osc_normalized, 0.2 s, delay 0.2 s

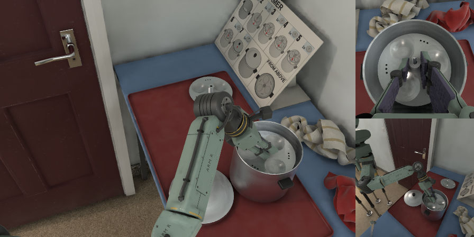R 903 -211 152, 55 -32 -77, -50 -87 0, 21. Camera 351 -474 914, 44 49 -75, 74 -67 0

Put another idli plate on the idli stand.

[0.001, -0.001, -0.039, 0.000, 0.000, 0.000, 1.00]
